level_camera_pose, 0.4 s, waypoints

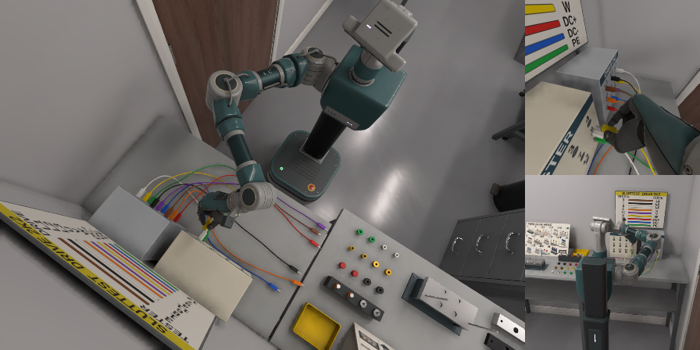R -112 820 98, -26 82 -50, -83 8 56, 0, tips 16 36 124, 16 57 125, 7 45 63, -10 43 56, -22 42 51. Base. Camera 1003, 6 95 29, 100 -6 0
R472705275474582450417508556000t500500500i500500500m500500500r500500500l500500500 B500500500

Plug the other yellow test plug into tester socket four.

R470706273474583450418508556000t501510497i502488496l500500499
